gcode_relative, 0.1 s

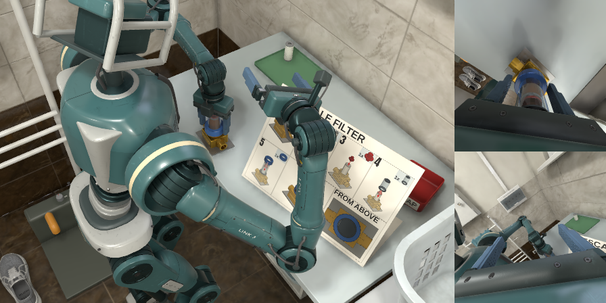R 324 -160 448, 21 97 -12, 91 -24 -33, 110. L 319 99 64, 1 0 -100, 49 -87 1, 72. Base. Camera -161 -798 1134, 33 56 -76, 87 -50 0

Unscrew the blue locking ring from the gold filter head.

T2 G91 G1 X0.0 Y0.0 Z0.0 A0.0 B0.0 C-11.7 S72.3
